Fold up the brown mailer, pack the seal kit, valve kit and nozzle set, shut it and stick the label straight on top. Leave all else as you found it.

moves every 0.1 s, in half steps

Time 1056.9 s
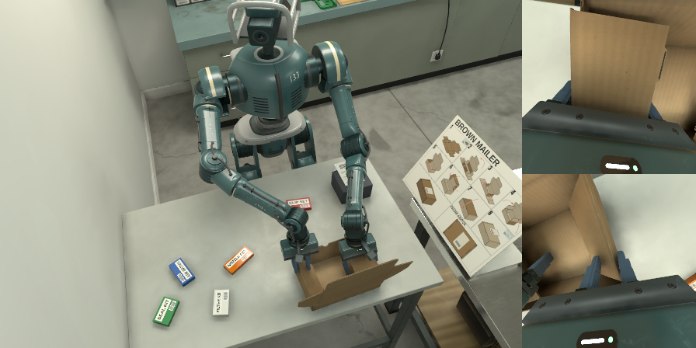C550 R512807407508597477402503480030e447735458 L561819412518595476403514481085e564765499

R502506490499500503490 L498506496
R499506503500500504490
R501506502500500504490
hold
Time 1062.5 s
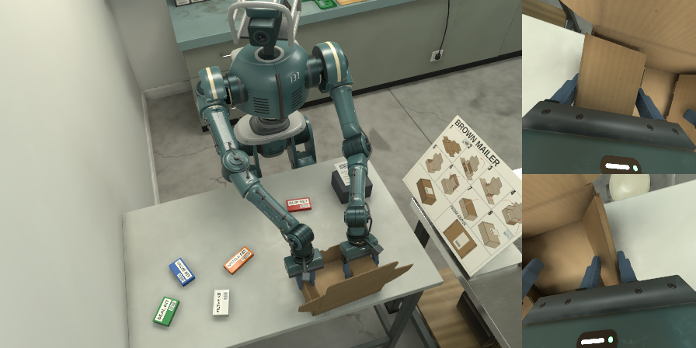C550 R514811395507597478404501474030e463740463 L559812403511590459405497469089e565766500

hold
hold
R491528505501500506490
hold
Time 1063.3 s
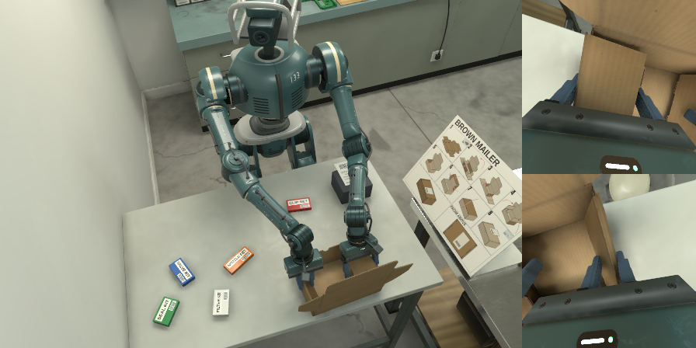C550 R514811395507597478404501473027e463740463 L559812403511590459405497469089e565766500

R492526506501502506490
hold
hold
hold
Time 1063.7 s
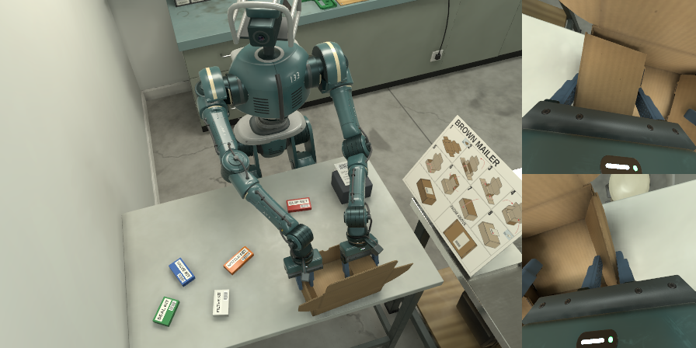C550 R514811395507597478404501473026e463740463 L559812403511590459405497469089e565766500

hold
hold
R495524507501500506490
hold
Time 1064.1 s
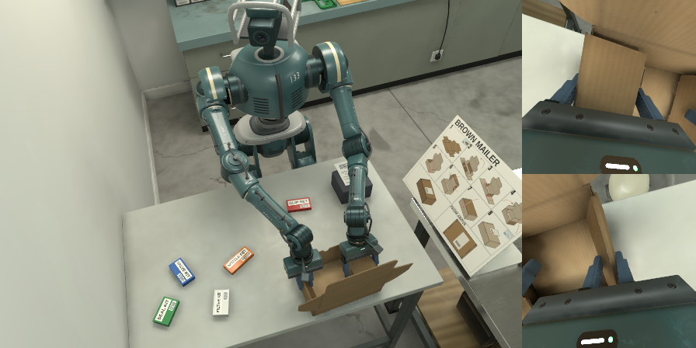C550 R513811395507597478404501473024e463740462 L559812403511590459405497469089e565766500

hold
hold
hold
R496522506501502506490
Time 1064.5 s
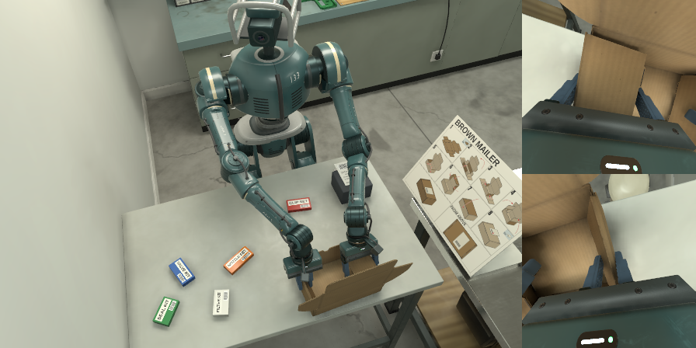C550 R513811395507597477404501473022e462740462 L559812403511590459405498469089e565766500

hold
hold
hold
hold
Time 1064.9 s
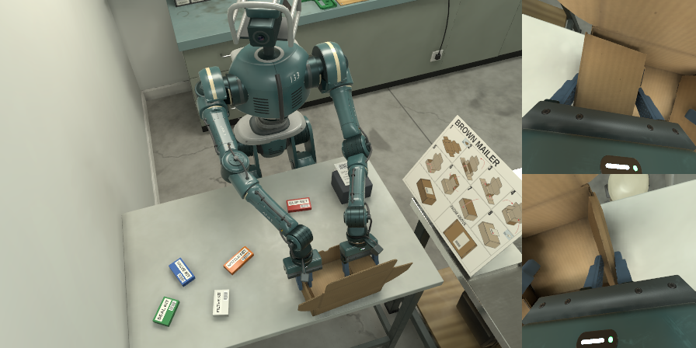C550 R513812395507597478404501473021e463741463 L559812403511590459405498469089e565766500

R499520507501502506490
hold
hold
hold
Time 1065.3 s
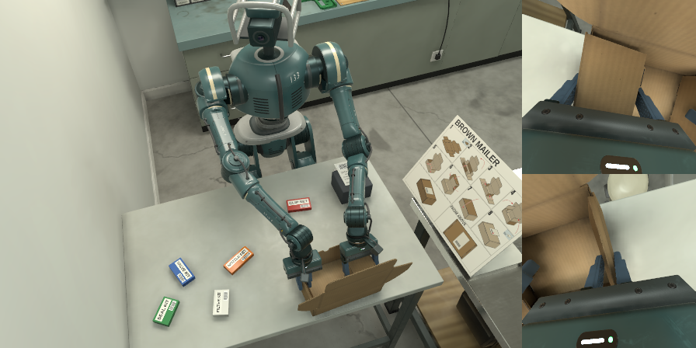C550 R513812395506597478404500474019e463741463 L559812403511590459405498469089e565766500

hold
R502518508502500504491
R502518508502500504491
R502516508502502504492
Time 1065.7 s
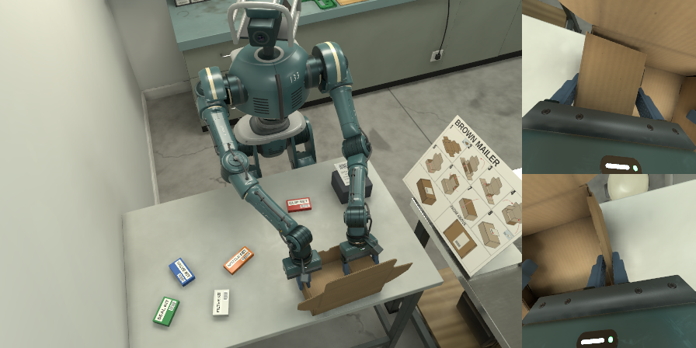C550 R513812395506597478404500473014e463741463 L559812403511590459405498469089e565766500

R502516508502502504493
R503516505500502504494
R503514505500502504494
R504514507502502504495
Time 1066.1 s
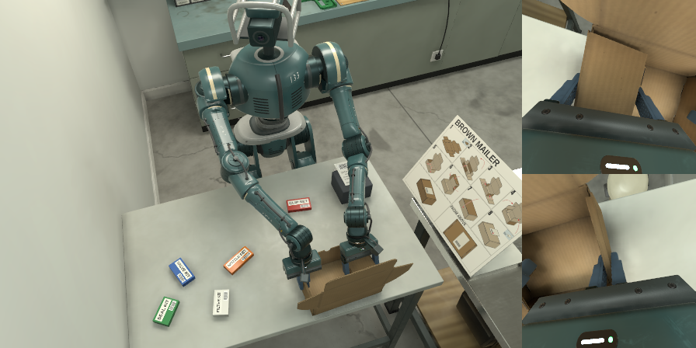C550 R512812395506597478404500473009e462741463 L559812403512590459405498469089e565766500

R504514507502504504495
R503514505500504504495
R503514505500502504500
hold
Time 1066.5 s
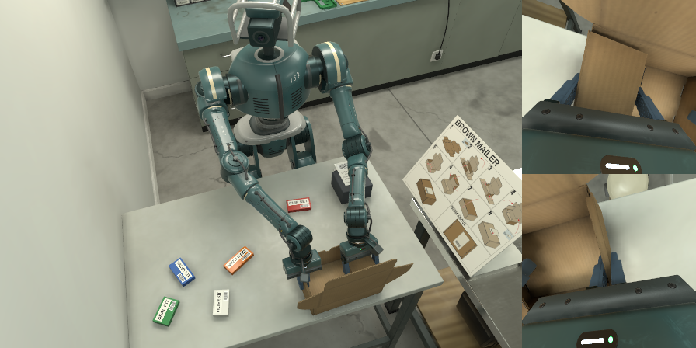C550 R512812395506597478404500473008e462741463 L559812403512590459405498469089e565766500

hold
hold
hold
hold
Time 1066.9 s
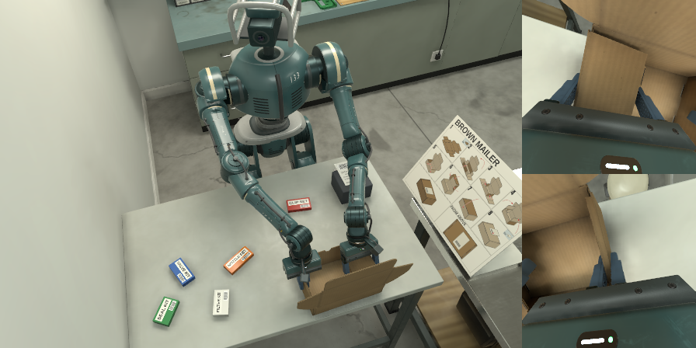C550 R512812395506597478404500472008e462741463 L559812403512590459405498469089e565766500

hold
hold
hold
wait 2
R504514503499502503508
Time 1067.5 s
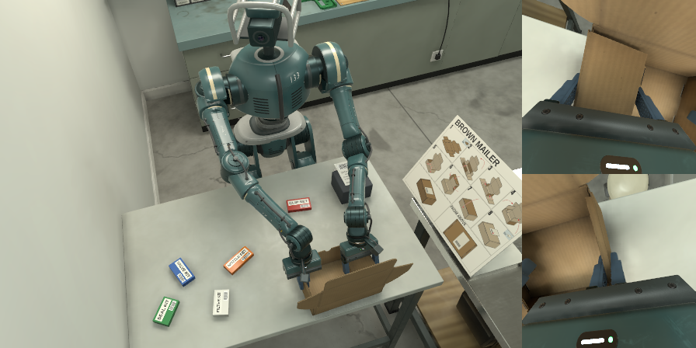C550 R512812395506597478404500472008e462741463 L559812403512590459405498469089e565766500

R504522498494500501500
R502530490487498500500
R500534491483498497508
R500532496481500498500
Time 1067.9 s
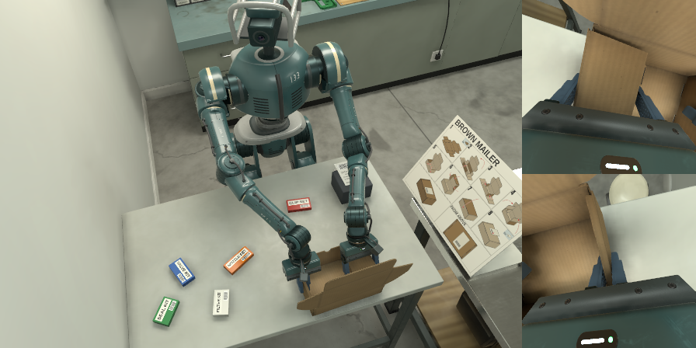C550 R513816393509595469404499471011e459742462 L559812403511590459405498469089e565766500

R501530502483500497500
R500528504485500496500e480502496
R501530506488500499500e489502501
R500530504489500501500
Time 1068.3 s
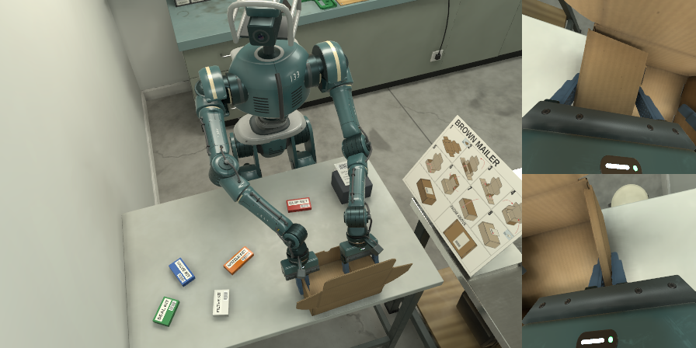C550 R512818393511591461404499471010e454742461 L559812403511590459405497469089e565766500

R501536506
R501542506494500501510
R501542506494500501506
R499542503
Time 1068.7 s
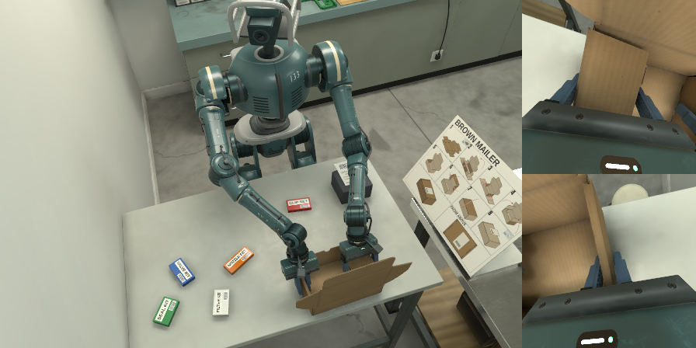C550 R512818394512591461404500470016e454742461 L559812404511590459405497469089e565766500

R500540500
hold
R500540500
hold
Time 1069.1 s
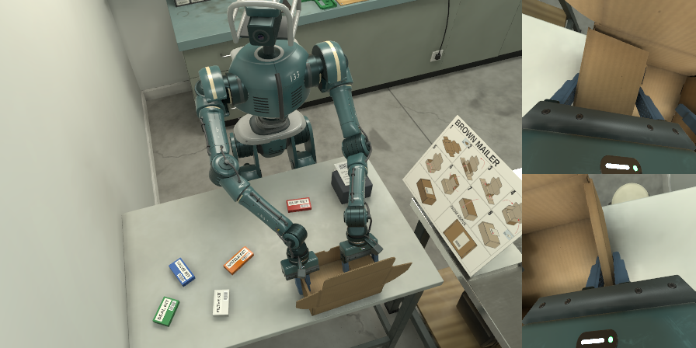C550 R513818394511592462405499470016e454742461 L559812404511590459405497469088e565766500

R500542500
R500546500
R500548500
R500550500
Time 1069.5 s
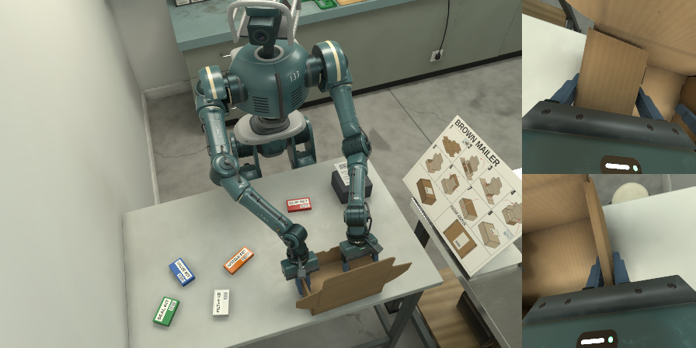C550 R513819394511592462405500470016e454743461 L559812404511590459405497469089e565766500

hold
hold
R499550498
hold
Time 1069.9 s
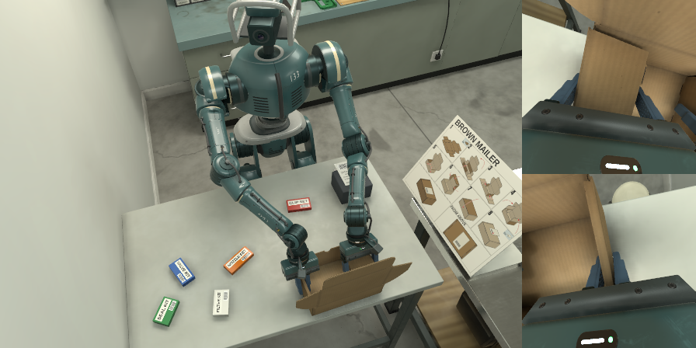C550 R513819394512592463405500470016e455743461 L559812404511590459405497469089e565766500

hold
hold
hold
hold
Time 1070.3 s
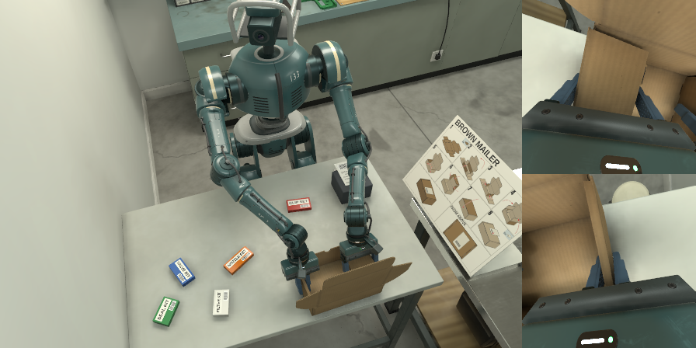C550 R513819394511592463405500470016e455743461 L559812404511590459405497469088e565766500

hold
hold
hold
hold
R499540498488504499496
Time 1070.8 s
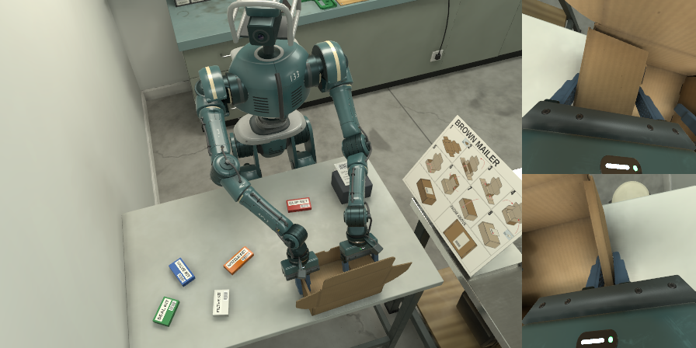C550 R513819394511592463405500470016e455743461 L559812404511590459405497469089e565766500

R499534498
hold
R498534496488504499496
R500544496
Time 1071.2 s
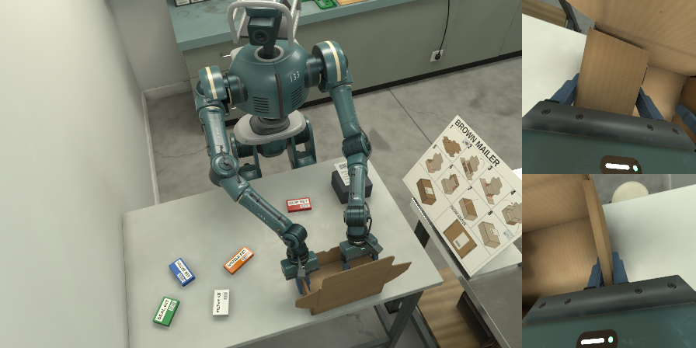C550 R512819394511592462404500471013e454743461 L559812404511590459405497469089e565766500

R501554497489502501497
R501556497
R501558497489500501497
R499558498489500501497
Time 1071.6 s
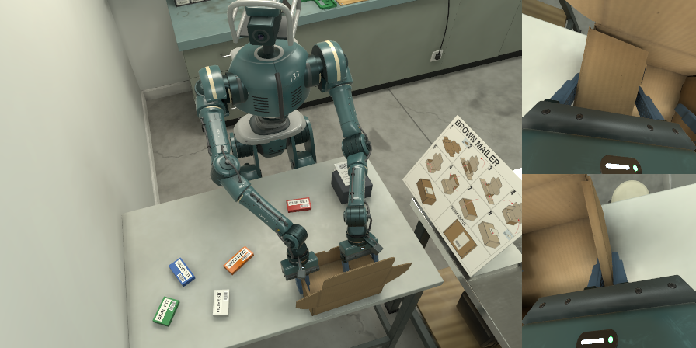C550 R512819394511592463404500471012e455743461 L559812404511590458405497469089e565766500

R499558498487502500497
R499556498487502500497
R499558498487500500497
hold
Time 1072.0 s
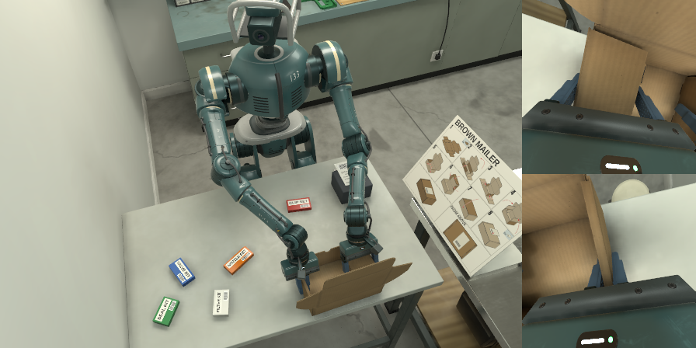C550 R513819394512592463404500471012e455743461 L559812404511590459405497469089e565766500

hold
R499542498487502500494
R499528498487502500494
R501516497487500500495
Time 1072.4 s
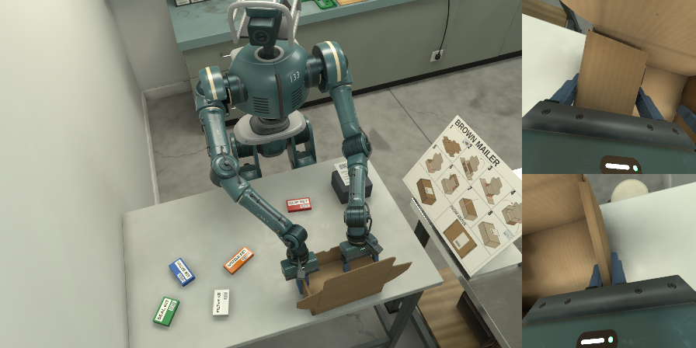C550 R512819394511592463404500472009e454743461 L559812403511590459405498469089e565766500

R504506498487500500495
R504504498487500500495
hold
hold
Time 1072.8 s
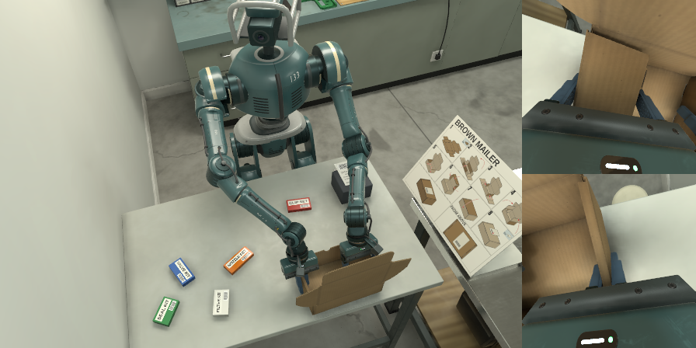C550 R512818394512591460404500472009e452742460 L559812403512590459405498469089e565766500

hold
R501516497496500504507
R501524497
R501532497495500503500
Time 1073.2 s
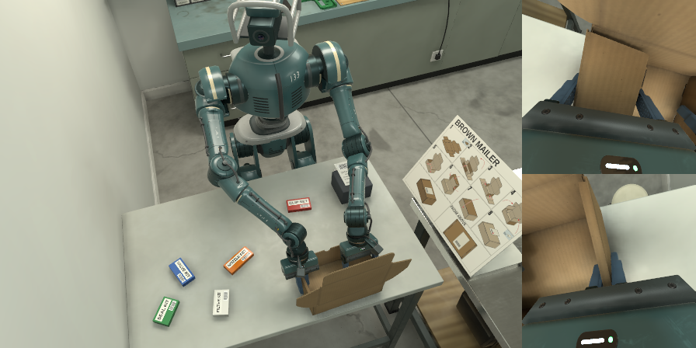C550 R512818394512591461404500472009e453742461 L559812403511590459405498469089e565766500

R501538497
R501546497
R501552497
R499560498
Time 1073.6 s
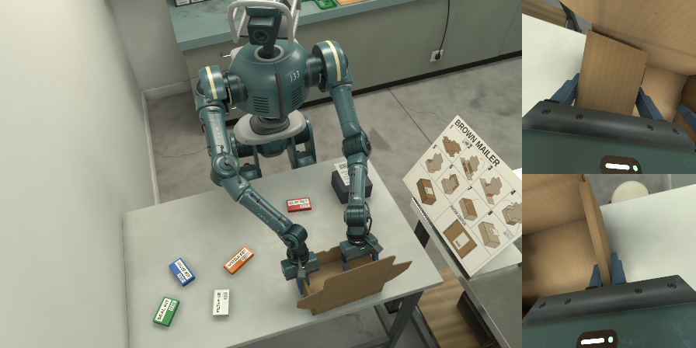C550 R513819394511592463404500471009e454743461 L559812404511590459405498469089e565766500

R499564498
R499564498
R499564498
hold
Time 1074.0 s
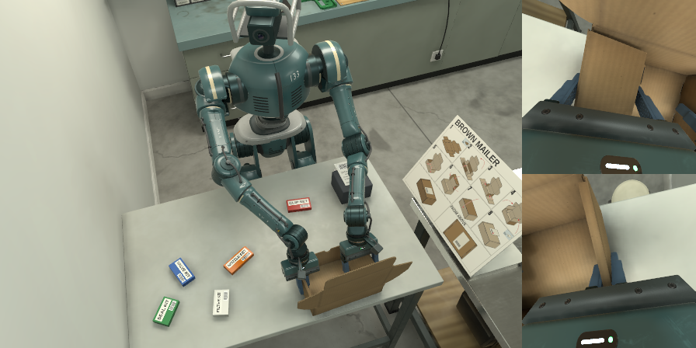C550 R513819394511592463404500471009e455744462 L559812404511590458405498469089e565766500

hold
hold
hold
hold
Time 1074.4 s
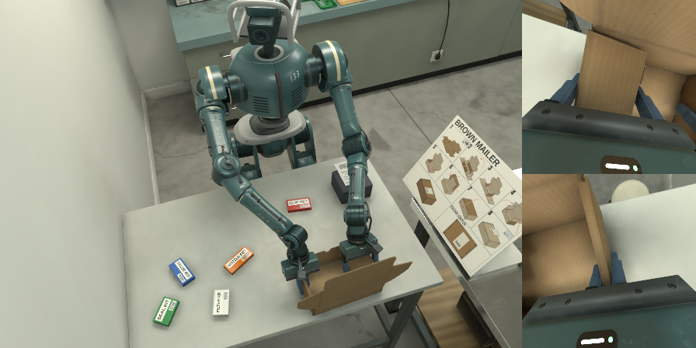C550 R513819394511592463404500471009e455744462 L559812404511590459405498469089e565766500

hold
hold
hold
hold
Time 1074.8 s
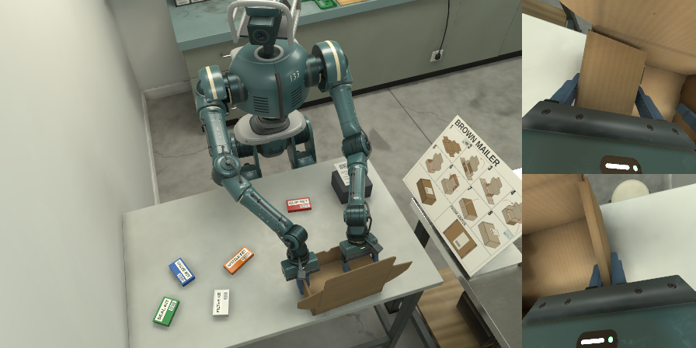C550 R513819394511592463404500471009e455744462 L559812404511590459405498469089e565766500

R499544498487502500490
R499524498487502500511e485498496
R499510498e484490495
R501498497
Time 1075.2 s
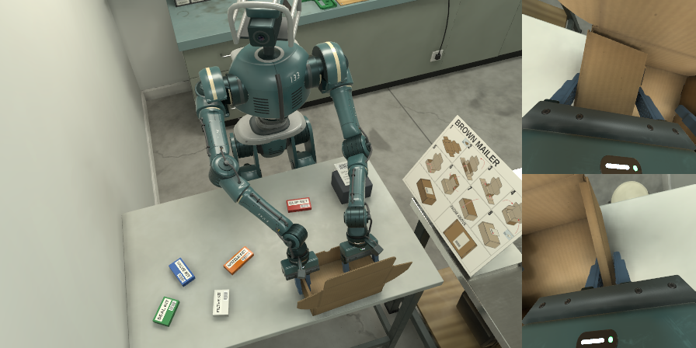C550 R512818394511592462404499471020e454742461 L559813403511590459405498469089e565766500

R504498491
R507500483
R508504476
R510504475
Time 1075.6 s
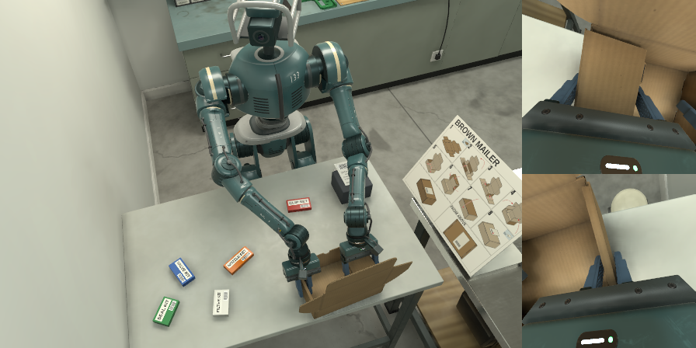C550 R513818390511590459404498472021e456742461 L559812403511590459405498469089e565766500

R508504480
R506506486
R505506493497500499479
R503506496
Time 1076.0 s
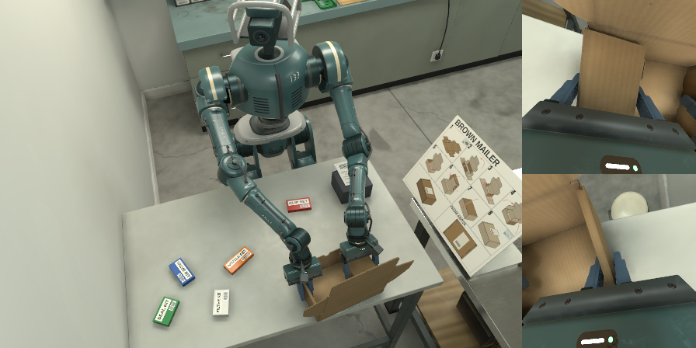C550 R514818388511590458404498472016e460744463 L559812403511590459405498469089e565766500

hold
hold
hold
hold
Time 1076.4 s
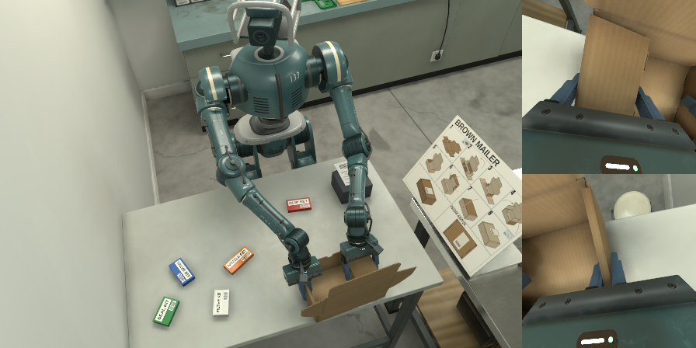C550 R514818388514590459405501470009e459744462 L559812403511590459405498469089e565766500

R496508506
R495510516
R492510524
R490510530
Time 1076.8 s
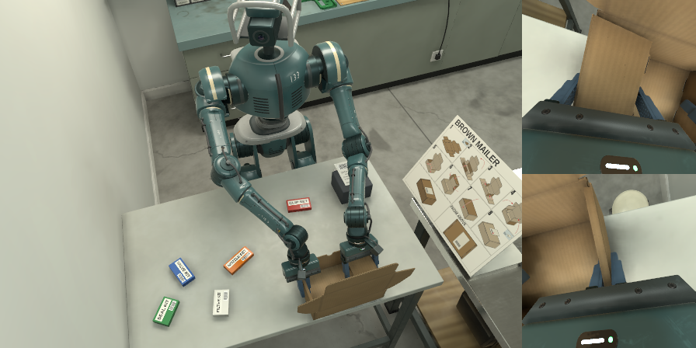C550 R513817391512590458404500473009e455743461 L559812403511590459405498469089e565766500

R492510529
R492510524499496503515
R495510516
hold
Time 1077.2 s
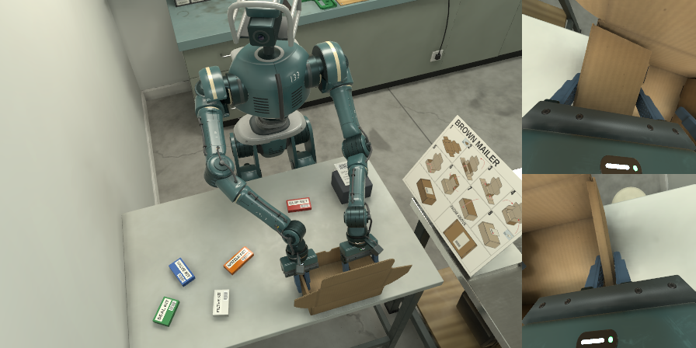C550 R512818395512590458404499472019e450741460 L559812403511590459405497469089e565766500

hold
R498506501
R498500501
R499492498
R500488496
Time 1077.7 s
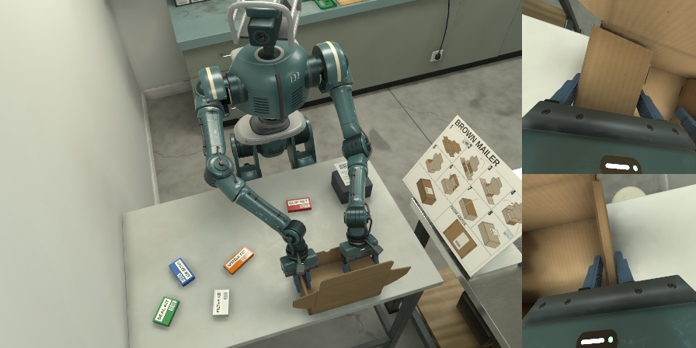C550 R512817395511590458404499471024e450741460 L559813403511590459405497469088e565766500

R504488494
R506494486
R509496478
R509500478
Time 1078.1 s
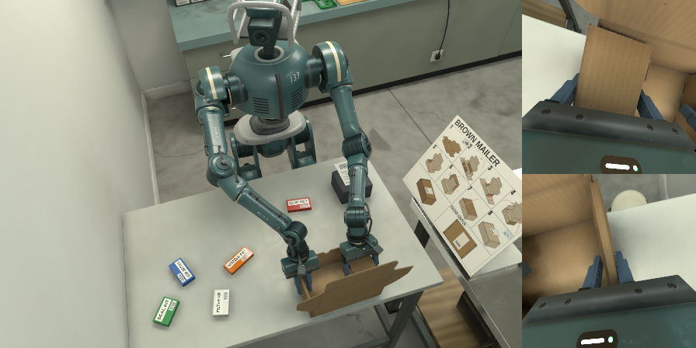C550 R513816392511590458404499471024e453741460 L559813403511590459405497469089e565766500

R508500480
R505500488
hold
hold
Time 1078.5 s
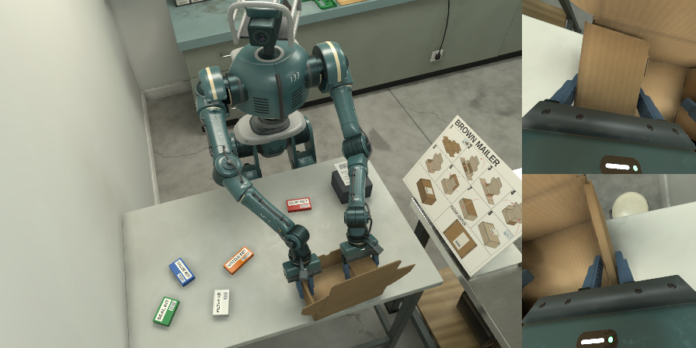C550 R514816389512590458404499471024e456742461 L559813403511590459405497469089e565766500

R500500500501502502490
R500500500501502502490
R500500500500500500490
R500502500498500501492
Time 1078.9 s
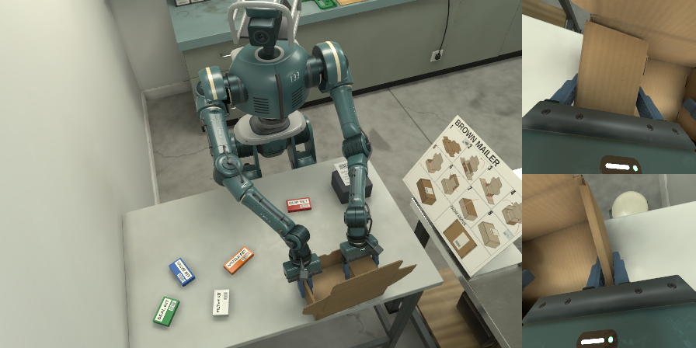C550 R514816389511590458404499471014e456742461 L559813403511590459405498469089e565766500

R500500500498500501493
R502500499500502500495
R502500499500502500495
hold
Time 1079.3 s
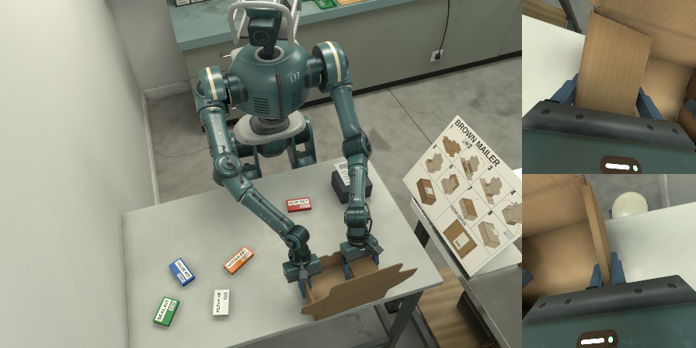C550 R514816389511590458404499471009e456742461 L559813403511590459405498469089e565766500

hold
hold
R499502507
R496506513e487490496
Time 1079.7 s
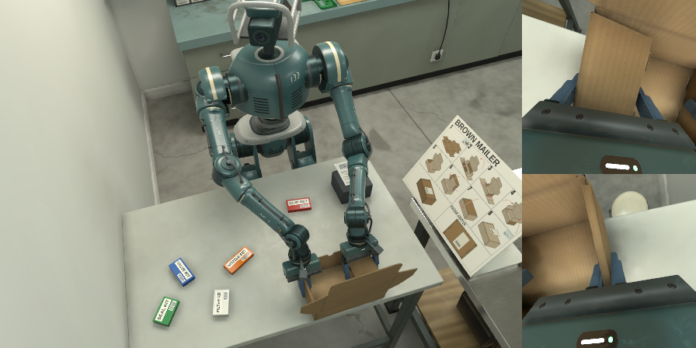C550 R514816390511590458404499472009e456742461 L559813403511591459405497469089e565766500

R493508521
R493508526
R493510526
R493512521
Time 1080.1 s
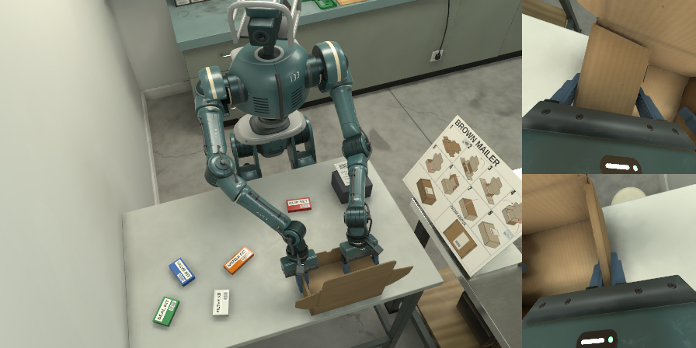C550 R512817395512590458404500473009e451740460 L559813403511591459405498469089e565766500

R496516513
R498522505
R499528503
R499534503
